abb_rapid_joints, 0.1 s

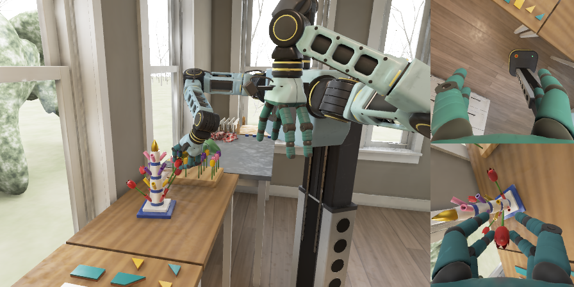R joints 96 29 -114 120 -113 104 144, 412 -181 249, 29 -55 -79, -51 60 -61, 40, tips 19 -28 131, 19 28 131, -19 18 131, -19 -19 132. L joints 107 91 -74 133 -66 114 -43, 297 333 449, 0 0 -100, 0 -100 0, 112, tips 19 66 131, 19 -66 131, -19 -66 131, -19 66 131. Torso joints 812. Base. Camera 607 854 604, -29 -92 -26, -96 30 1
T_ROB_R: MoveAbsJ [95.7,28.9,-114.0,119.6,-113.1,103.6,144.3], vmax, fine, tool0;
T_ROB_R: g_MoveTo 40.3;
T_ROB_R: Set_thumb [18.6,-28.3,131.2];
T_ROB_R: Set_index [18.6,28.3,130.8];
T_ROB_R: Set_middle [-18.6,18.0,131.2];
T_ROB_R: Set_ring [-18.6,-18.9,131.8];
T_ROB_L: MoveAbsJ [107.3,91.2,-73.6,132.6,-66.2,114.4,-43.5], vmax, fine, tool0;
T_ROB_L: g_MoveTo 111.7;
T_ROB_L: Set_thumb [18.6,66.1,131.0];
T_ROB_L: Set_index [18.6,-66.1,131.0];
T_ROB_L: Set_middle [-18.6,-66.1,131.0];
T_ROB_L: Set_ring [-18.6,66.1,131.0];
Set_torso [812.4];
Set_base [0.0,0.0,0.0];

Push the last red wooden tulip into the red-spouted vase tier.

T_ROB_R: MoveAbsJ [91.4,24.3,-118.5,113.2,-117.8,99.1,143.1], vmax, fine, tool0;
T_ROB_R: g_MoveTo 40.7;
T_ROB_R: Set_thumb [18.2,-28.0,130.6];
T_ROB_R: Set_index [18.6,28.5,130.9];
T_ROB_R: Set_middle [-18.6,3.9,125.7];
T_ROB_R: Set_ring [-18.6,-3.9,126.8];
T_ROB_L: MoveAbsJ [107.2,91.3,-73.7,132.7,-66.2,114.3,-43.4], vmax, fine, tool0;
Set_torso [813.3];
Set_base [0.1,0.2,0.0];
